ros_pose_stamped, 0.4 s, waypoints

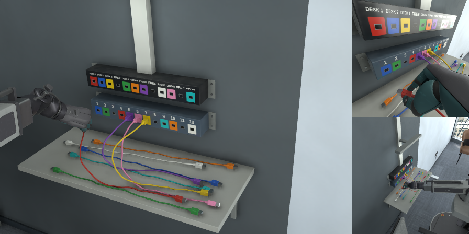R 710 151 133, 46 32 -83, 54 -84 -2, 0, tips 16 38 122, 16 62 122, 7 33 70, -7 29 64, -17 31 56. Base. Camera -254 -810 820, 76 45 -46, 49 -87 -5
pose: {position: {x: 0.7100, y: 0.1511, z: 0.1332}, orientation: {x: -0.919, y: -0.264, z: -0.279, w: 0.092}}
gripper: {position: 0.0000}
thumb: {thumb_x: 0.0163, thumb_y: 0.0385, thumb_z: 0.1217}
index: {index_x: 0.0158, index_y: 0.0617, index_z: 0.1221}
middle: {middle_x: 0.0069, middle_y: 0.0328, middle_z: 0.0701}
ring: {ring_x: -0.0075, ring_y: 0.0291, ring_z: 0.0638}
little: {little_x: -0.0168, little_y: 0.0313, little_z: 0.0564}
base: {forward: 0.0000, left: 0.0000, turn_left: 0.000}

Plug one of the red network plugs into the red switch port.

pose: {position: {x: 0.7327, y: 0.0933, z: 0.1444}, orientation: {x: -0.949, y: -0.119, z: -0.289, w: 0.039}}
thumb: {thumb_x: 0.0211, thumb_y: 0.0722, thumb_z: 0.1018}
index: {index_x: 0.0227, index_y: 0.0270, index_z: 0.1062}
middle: {middle_x: 0.0069, middle_y: 0.0328, middle_z: 0.0704}
ring: {ring_x: -0.0077, ring_y: 0.0293, ring_z: 0.0626}
little: {little_x: -0.0167, little_y: 0.0313, little_z: 0.0566}
base: {forward: 0.0002, left: 0.0000, turn_left: 0.000}
